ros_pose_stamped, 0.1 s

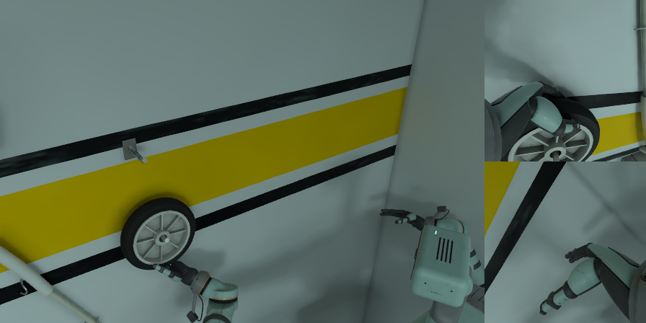R 405 -354 1387, 42 90 9, 89 -39 -25, 81, tips 13 -10 103, 18 89 104, 3 90 105. L 513 474 1505, 20 75 63, -98 13 16, 38, tips 13 -19 105, 18 -69 105, 4 -69 105. Camera -312 751 2251, 73 -49 -47, -55 -83 0
right_pose: {position: {x: 0.4054, y: -0.3540, z: 1.3874}, orientation: {x: -0.610, y: -0.288, z: -0.568, w: 0.471}}
right_gripper: {position: 0.0806}
right_thumb: {thumb_x: 0.0126, thumb_y: -0.0103, thumb_z: 0.1033}
right_index: {index_x: 0.0178, index_y: 0.0890, index_z: 0.1043}
right_middle: {middle_x: 0.0034, middle_y: 0.0896, middle_z: 0.1053}
left_pose: {position: {x: 0.5134, y: 0.4744, z: 1.5048}, orientation: {x: -0.226, y: 0.367, z: 0.620, w: 0.656}}
left_gripper: {position: 0.0380}
left_thumb: {thumb_x: 0.0130, thumb_y: -0.0188, thumb_z: 0.1047}
left_index: {index_x: 0.0176, index_y: -0.0693, index_z: 0.1053}
left_middle: {middle_x: 0.0036, middle_y: -0.0695, middle_z: 0.1049}

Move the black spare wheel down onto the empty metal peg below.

right_pose: {position: {x: 0.4050, y: -0.3544, z: 1.3874}, orientation: {x: -0.610, y: -0.288, z: -0.569, w: 0.471}}
left_pose: {position: {x: 0.5131, y: 0.4742, z: 1.5048}, orientation: {x: -0.226, y: 0.368, z: 0.619, w: 0.656}}
left_gripper: {position: 0.0398}
left_thumb: {thumb_x: 0.0130, thumb_y: -0.0178, thumb_z: 0.1047}
left_index: {index_x: 0.0176, index_y: -0.0713, index_z: 0.1053}
left_middle: {middle_x: 0.0036, middle_y: -0.0715, middle_z: 0.1049}
